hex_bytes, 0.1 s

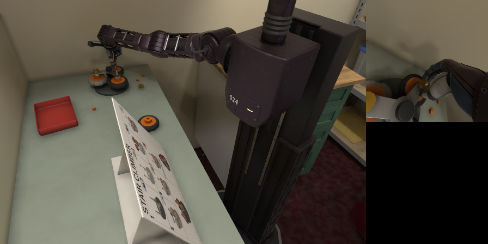R -330 640 1195, -1 100 0, -4 0 100, 23, tips 13 21 105, 20 57 105, 5 57 105, -8 33 55, -18 33 49. Base. Camera 746, 2 65 76, 100 -2 0

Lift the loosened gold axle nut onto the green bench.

800800800800800800C12800800800800814800800815801800800800800800800800800800
